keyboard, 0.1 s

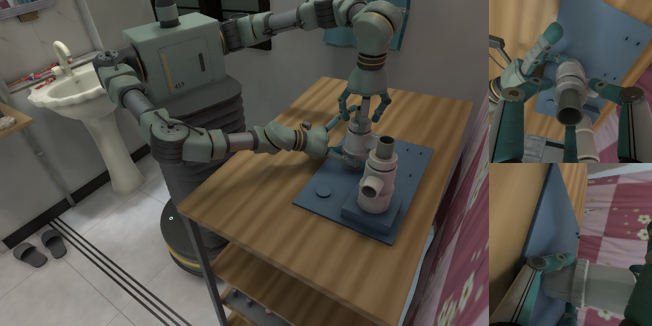R 254 557 728, 95 30 10, 31 -80 -52, 111, tips 0 -3 142, 96 55 128, -66 38 148. L 258 446 689, -1 100 2, 97 0 24, 64, tips 0 40 146, 35 -20 147, -35 -20 147. Base. Camera 1399, -7 63 78, 99 10 0

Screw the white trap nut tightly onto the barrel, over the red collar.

R> x15 L> d1 q12
